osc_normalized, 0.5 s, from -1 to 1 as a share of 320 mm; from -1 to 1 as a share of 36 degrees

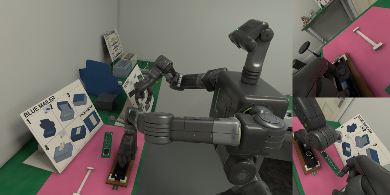R 403 -202 222, 0 0 -100, 91 42 0, 18, tips 15 23 124, 15 71 125, 6 43 74, -10 40 66, -21 39 60. L 469 35 30, 1 0 -100, -13 -99 0, 9, tips 17 -29 124, 16 -62 125, 7 -45 63, -10 -43 56, -22 -42 51. Base. Camera 409 767 726, -2 -90 -44, -100 -2 8

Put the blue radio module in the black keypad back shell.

[0.000, 0.000, 0.000, 0.000, 0.000, 0.000, 0.61, 0.000, 0.000, 0.000, 0.000, 0.000, 0.000, 0.000, 0.000, 0.000, 0.000, 0.000, 0.000, 0.000, 0.000, 0.000, 0.000, -0.001, 0.000, 0.000, 0.000, 0.000, 0.76, -0.005, 0.052, 0.015, -0.003, -0.051, 0.016, 0.000, 0.000, 0.000, 0.000, 0.000, 0.000, 0.000, 0.000, 0.000, 0.000, 0.000, 0.000]
